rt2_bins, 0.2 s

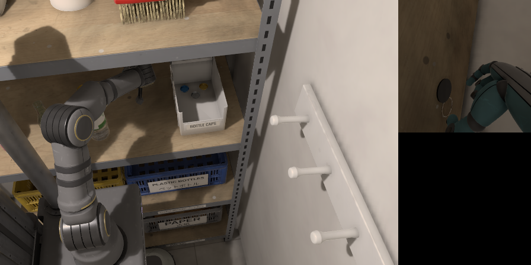R 221 527 60, 37 44 -82, -76 64 0, 37, tips 12 5 95, 13 73 96, 5 37 63. Camera 283 -359 956, 9 57 -82, 99 -16 0

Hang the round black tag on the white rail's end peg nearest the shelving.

0 126 140 115 128 128 128 138 128 128 128 128 128 128 128 128 128
